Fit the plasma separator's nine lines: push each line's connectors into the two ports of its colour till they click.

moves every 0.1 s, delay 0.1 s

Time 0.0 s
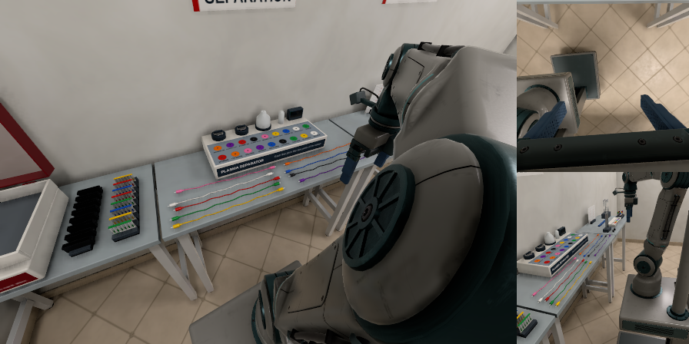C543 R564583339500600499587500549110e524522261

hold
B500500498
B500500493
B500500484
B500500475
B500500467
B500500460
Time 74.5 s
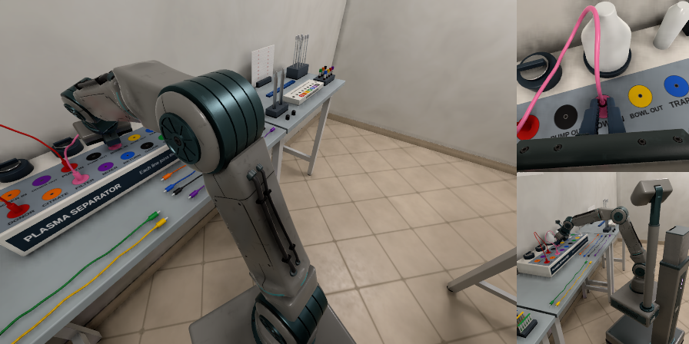C543 R389588380457577548574500567011e486528304

R499511502
R500506501
R500502501
R500500500
R500499500
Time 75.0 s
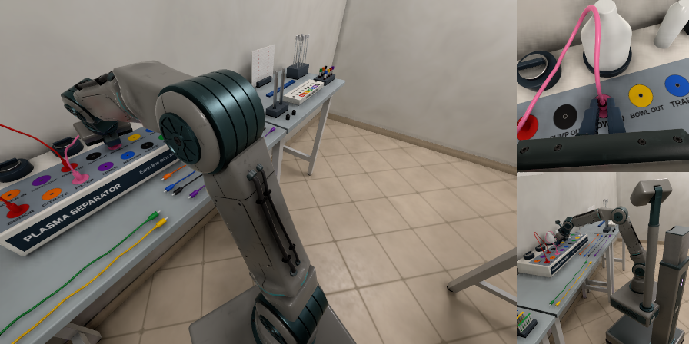C543 R389588380458577547574500567011e486528304

R500498500
hold
hold
R500500500
R500501500500500500510
hold
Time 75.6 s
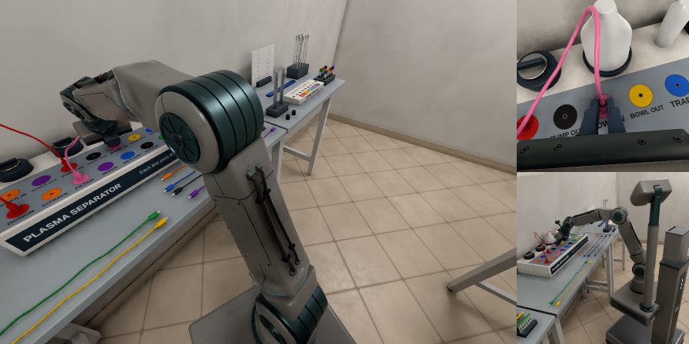C543 R389588380458578547574500567012e486528304

hold
hold
R503500498
R515497484498502500500
R529494468495504500500
R538491458491505500500
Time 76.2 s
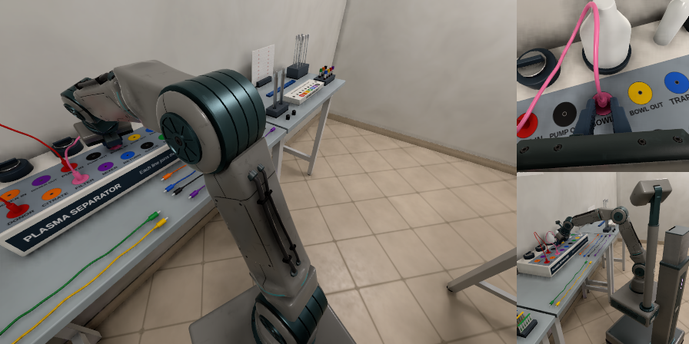C543 R393588375459579546575501566021e491525299

R540493458487507499500
R540495460481511498500
R540496461476515498500
R538496465473517498500
R537496470472518498500
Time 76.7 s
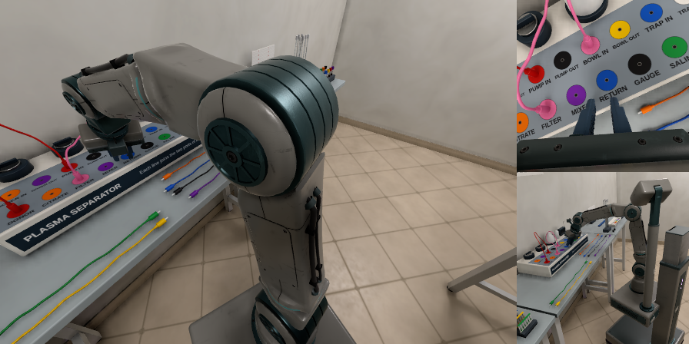C543 R414584353468591524588519544021e504521288

R536495476471518498500
R536494482471518498500
R536493489471518498500
R535494495471518498500
R528499503471518498500
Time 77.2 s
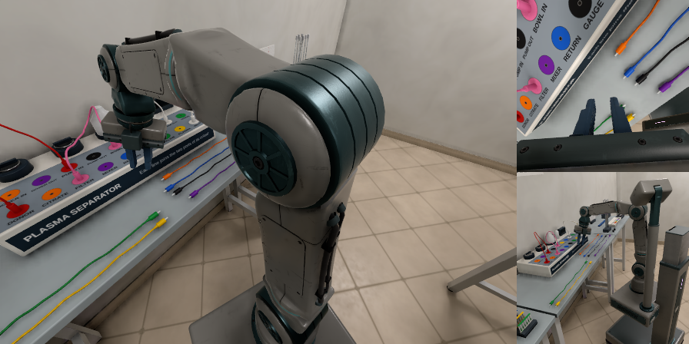C543 R431581345472596491596529506021e508521287

R520506509471518499500
R509515516471518499500
R502521520471518498500
R497526522472518498500
R496531520473518499500
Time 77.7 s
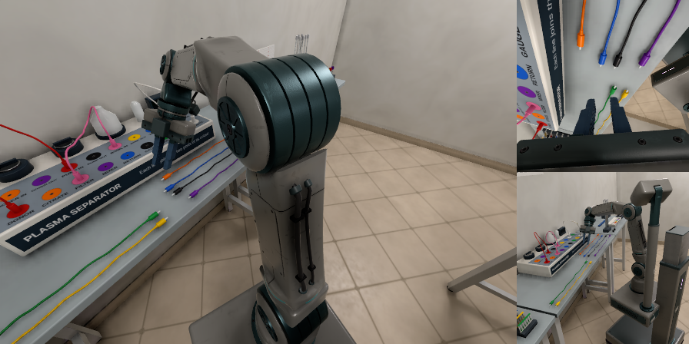C543 R437589352464580452590516459021e500525305

R496535514475516499500
R497536507479514499500e493515533
R498524502487508499500
R500509500
hold
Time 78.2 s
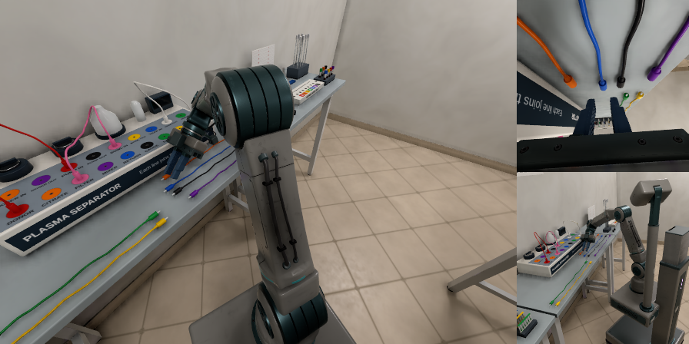C543 R436602355454564438580499440021e496530318

hold
R497508495501499500500
R494516491500497500500
R494518491
R497515495
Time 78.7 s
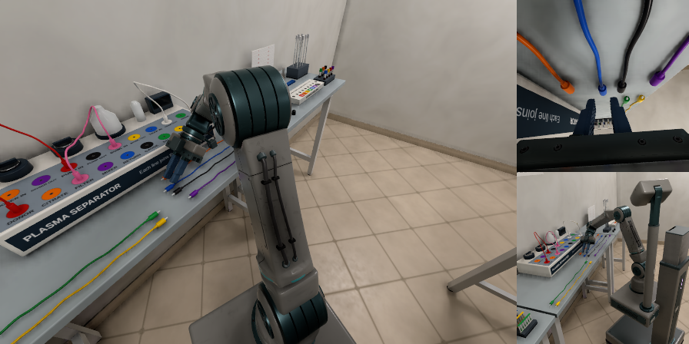C543 R434607353456564437582499442021e495531319

R499512497
R499509499
R500505500
R500503500
hold
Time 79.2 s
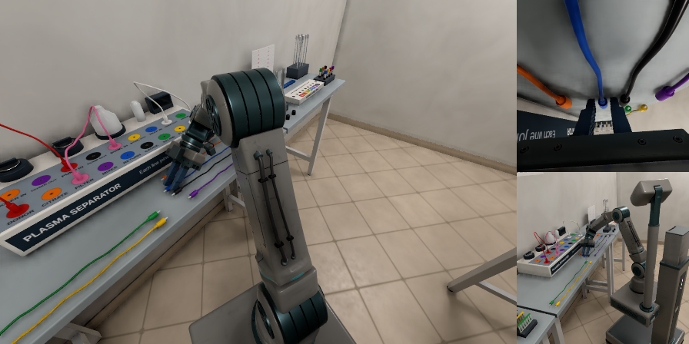C543 R434610352456564437582500442021e495532320

hold
R500502500
R500501500501500500479
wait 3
R500498499502499500500
R501485496509494500500
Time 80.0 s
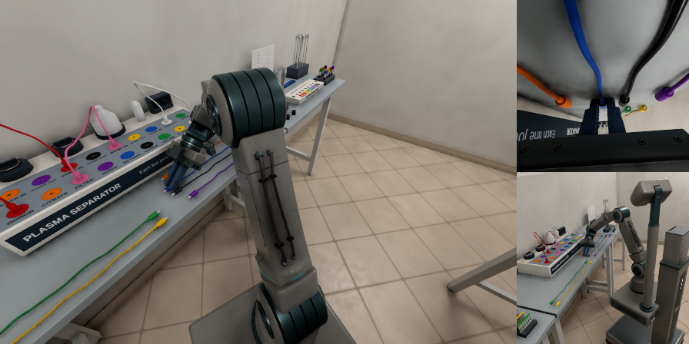C543 R434610352456564437582500443011e495531319

R504471490518489501500
R508468479524485501500
R510475471525484502500
R510480476526484502500
R509481488526484501500
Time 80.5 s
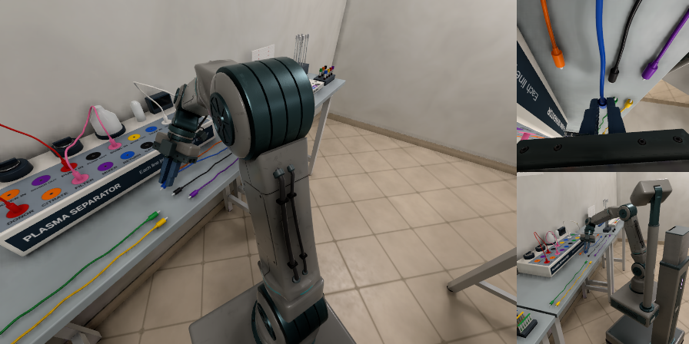C543 R437598343466582454592519465011e504522298

R506480505526484501500
R503479520526484501500
R502478533526484502500
R500478541526484502500
R497479546526484502500
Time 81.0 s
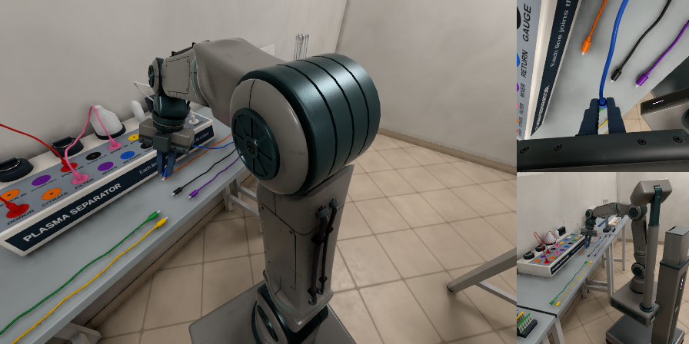C543 R439587351472595487596529504011e508521289

R494480547526484502500
R489483547527484502500
R484486545527484502500
R476492542526485502500
R468497540525485502500
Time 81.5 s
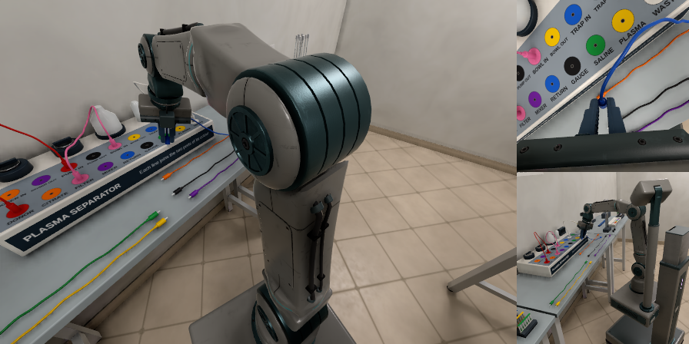C543 R434579375468592523588520543012e506521292

R464502538522487502500
R464504536518489501500
R467506534513492501500
R468506532510494501500
R470507532508496502500
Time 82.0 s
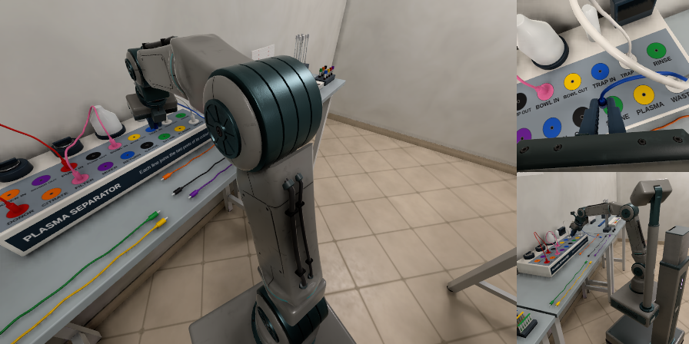C543 R417580394460581543577504564012e497525303

R472506529507497501500
R482504519504498501500
hold
hold
hold
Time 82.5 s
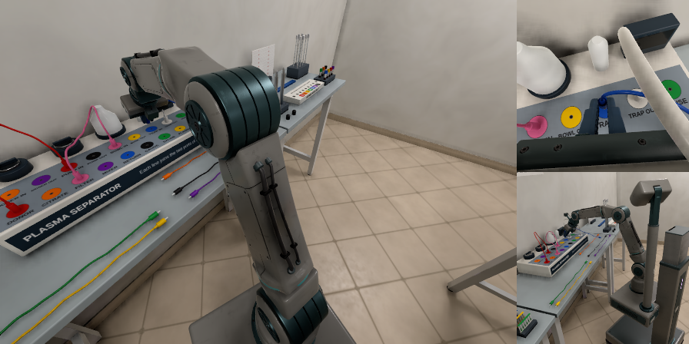C543 R408581403457577548574500567012e491528310

R500501500
hold
R500501500
R500505501
R501509502
